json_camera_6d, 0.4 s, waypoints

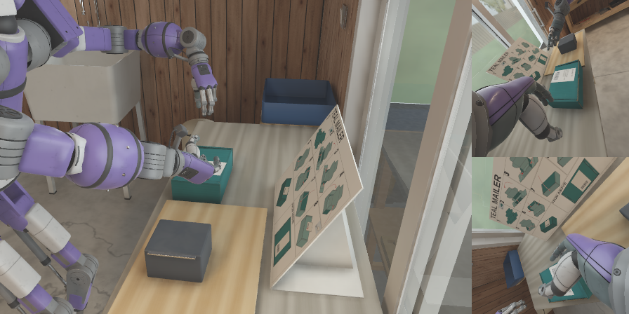R -73 -18 1004, 12 -46 88, 65 71 28, 37, tips 14 11 124, 15 82 126, 7 43 74, -10 40 66. L -108 -159 1316, -1 88 47, -43 -42 80, 57, tips 15 -11 124, 24 -83 126, 6 -83 125, -10 -40 66. Base. Camera 646, 1 -88 -47
{"right": {"position": [-0.073, -0.018, 1.004], "rotation": [0.750, -0.538, -0.385, 0.650, 0.707, 0.278], "gripper": 0.037, "thumb": [0.014, 0.011, 0.124], "index": [0.015, 0.082, 0.126], "middle": [0.007, 0.043, 0.074], "ring": [-0.010, 0.040, 0.066]}, "left": {"position": [-0.108, -0.159, 1.316], "rotation": [-0.902, 0.197, -0.384, -0.431, -0.425, 0.796], "gripper": 0.057, "thumb": [0.015, -0.011, 0.124], "index": [0.024, -0.083, 0.126], "middle": [0.006, -0.083, 0.125], "ring": [-0.010, -0.040, 0.066]}, "base": [0.000, 0.000, 0.000]}

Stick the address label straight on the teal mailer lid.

{"right": {"position": [-0.072, -0.017, 1.004], "rotation": [0.750, -0.538, -0.385, 0.650, 0.707, 0.279], "gripper": 0.037, "thumb": [0.015, 0.011, 0.124], "index": [0.015, 0.083, 0.126], "middle": [0.007, 0.043, 0.074], "ring": [-0.010, 0.040, 0.066]}, "left": {"position": [-0.068, -0.073, 1.237], "rotation": [-0.994, 0.028, -0.108, -0.106, -0.551, 0.828], "gripper": 0.058, "thumb": [0.015, -0.011, 0.124], "index": [0.024, -0.083, 0.126], "middle": [0.007, -0.083, 0.125], "ring": [-0.010, -0.040, 0.066]}, "base": [0.000, 0.000, 0.000]}
